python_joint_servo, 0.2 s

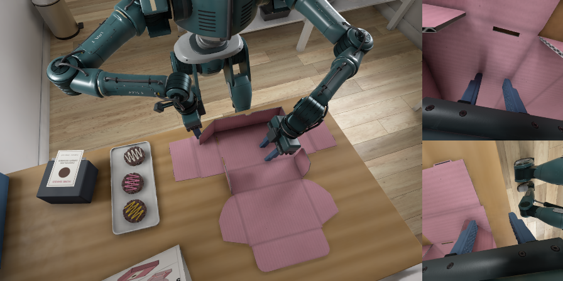R joints 74 58 -82 127 84 -82 -18, 356 -172 35, 1 17 -98, -100 6 0, 60. L joints 75 24 -82 83 90 -73 -38, 502 19 17, -2 -37 -93, 100 -7 0, 40. Torso joints 370. Base. Camera 796 -254 724, -48 14 -87, 29 96 -1
right.servo_j([1.293, 1.005, -1.423, 2.210, 1.460, -1.424, -0.320])
right.gripper.move(0.060)
left.servo_j([1.316, 0.425, -1.434, 1.450, 1.566, -1.272, -0.662])
left.gripper.move(0.040)
torso.move(0.370)
base.move(0.000, 0.000, 0.000)

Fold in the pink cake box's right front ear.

right.servo_j([1.318, 0.911, -1.438, 2.128, 1.460, -1.428, -0.306])
left.servo_j([1.303, 0.419, -1.445, 1.438, 1.558, -1.264, -0.666])
torso.move(0.368)
